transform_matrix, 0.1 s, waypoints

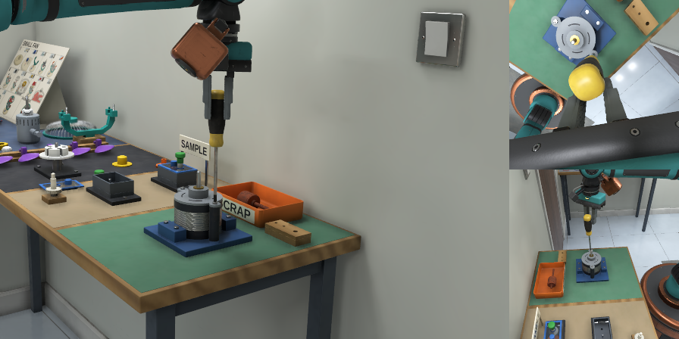R 644 -157 251, 0 0 -100, 58 -82 1, 22. Camera -278 -803 442, 83 51 -25, 53 -85 4
matrix: 0.816 0.579 0.003 0.644 0.579 -0.816 -0.005 -0.157 0.000 0.006 -1.000 0.251; gripper: 0.022

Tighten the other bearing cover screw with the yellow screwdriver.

matrix: 0.814 0.581 0.008 0.634 0.581 -0.814 -0.003 -0.165 0.005 0.007 -1.000 0.250; gripper: 0.018
